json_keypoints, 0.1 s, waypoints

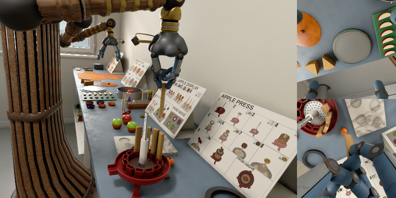R 581 -514 328, 4 10 -99, 78 62 9, 0, tips 0 34 120, 21 1 181, -1 17 180, 18 0 147. L 216 600 287, 0 0 -100, 71 -71 0, 195, tips 0 110 179, 110 0 179, 0 -110 179, -110 0 179. Base. Camera 495 -1229 479, 5 96 -28, 100 -2 9
{"right": {"points": [576.7, -526.0, 447.3, 573.2, -520.1, 327.1, 588.8, -507.8, 328.9], "thumb": [0.0, 34.0, 120.5], "index": [20.8, 0.7, 181.1], "middle": [-0.7, 16.8, 180.2], "ring": [18.0, 0.1, 147.4]}, "left": {"points": [215.9, 600.3, 407.4, 292.5, 523.9, 287.8, 140.4, 676.5, 287.0], "thumb": [0.0, 109.8, 178.8], "index": [109.8, 0.0, 178.8], "middle": [0.0, -109.8, 178.8], "ring": [-109.8, 0.0, 178.8]}, "base": [0.0, 0.0, 0.000]}

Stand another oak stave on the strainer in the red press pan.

{"right": {"points": [580.9, -578.6, 453.3, 577.4, -574.3, 333.0, 594.2, -561.7, 334.8], "thumb": [0.0, 34.0, 121.2], "index": [13.9, 5.1, 177.9], "middle": [5.2, 9.1, 176.6], "ring": [18.4, 0.2, 146.3]}, "left": {"points": [215.9, 601.1, 406.7, 292.5, 524.7, 287.2, 140.4, 677.2, 286.3]}, "base": [-0.2, 0.3, 0.000]}
